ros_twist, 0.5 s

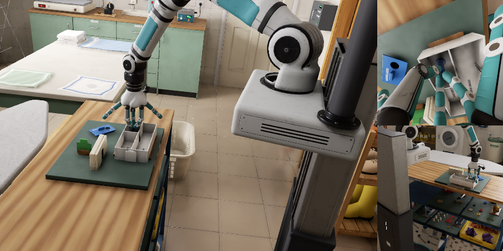R 605 -181 959, 0 0 -100, -50 87 0, 7, tips 0 -10 147, 113 -37 129, 7 10 147, -7 9 147, -112 -37 129. Camera 79 922 1582, 23 -86 -45, -95 -30 9

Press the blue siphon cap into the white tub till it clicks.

twist: {linear: {x: -0.002, y: 0.000, z: -0.032}, angular: {x: 0.00, y: 0.00, z: 0.00}}
gripper: {position: 0.004}
thumb: {thumb_x: 0.000, thumb_y: 0.000, thumb_z: -0.001}
index: {index_x: 0.001, index_y: 0.002, index_z: 0.001}
middle: {middle_x: 0.000, middle_y: -0.002, middle_z: 0.000}
ring: {ring_x: 0.000, ring_y: 0.000, ring_z: 0.000}
little: {little_x: -0.001, little_y: 0.001, little_z: 0.001}
